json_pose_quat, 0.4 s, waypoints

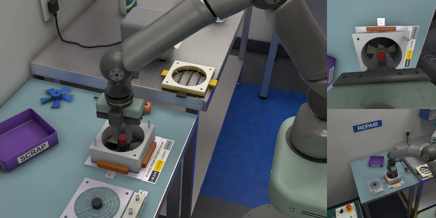R 529 220 855, 0 0 -100, -100 -7 0, 22. Base. Camera 191 894 1586, 24 -72 -65, -95 -32 0
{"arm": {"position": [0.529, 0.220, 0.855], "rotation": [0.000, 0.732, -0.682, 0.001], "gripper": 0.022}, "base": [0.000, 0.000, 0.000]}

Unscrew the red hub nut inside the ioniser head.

{"arm": {"position": [0.529, 0.221, 0.855], "rotation": [0.000, 0.954, -0.298, 0.001], "gripper": 0.000}}
